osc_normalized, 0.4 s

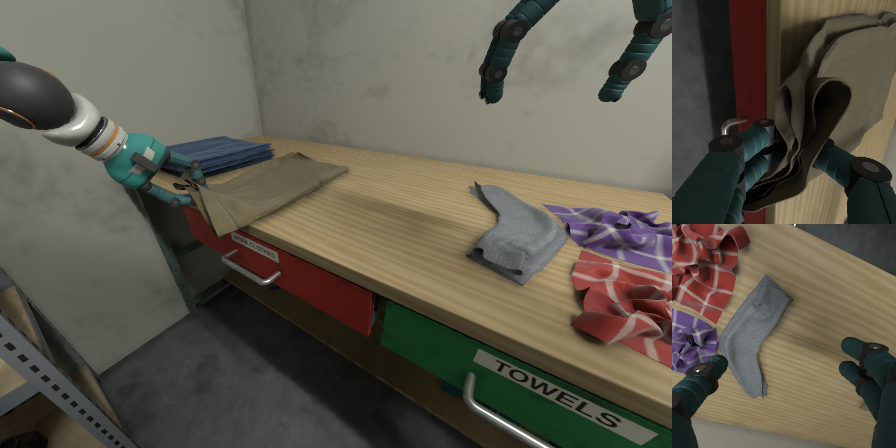R 559 33 1060, 16 7 -98, -43 91 0, 99, tips 0 -59 145, 12 58 147, -12 57 147. L 390 540 869, 64 2 -77, 77 0 64, 0, tips 0 18 145, 12 2 145, -12 1 146. Base. Head 35 30. Camera 183 52 1061, 71 50 -50, 57 -82 0

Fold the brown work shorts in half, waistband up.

[0.000, 0.000, 0.000, 0.000, 0.000, 0.000, -0.58, 0.000, 0.000, 0.000, 0.000, 0.000, 0.000, 0.000, 0.000, 0.000, -0.048, 0.000, 0.118, 0.000, 0.043, 0.000, 1.00, 0.000, 0.000, 0.000, 0.000, 0.000, 0.000, 0.000, 0.000, 0.000, 0.000, 0.000, 0.000, 0.000, 0.000]
